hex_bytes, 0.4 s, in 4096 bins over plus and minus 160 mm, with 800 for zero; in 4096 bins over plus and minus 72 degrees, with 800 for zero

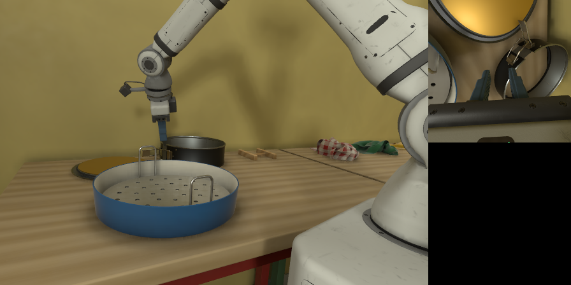R -147 123 780, 3 90 44, -22 -42 88, 30. Camera 249, 1 18 98, 100 -6 0

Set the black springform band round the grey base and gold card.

3F48959659708AF6DBBA9
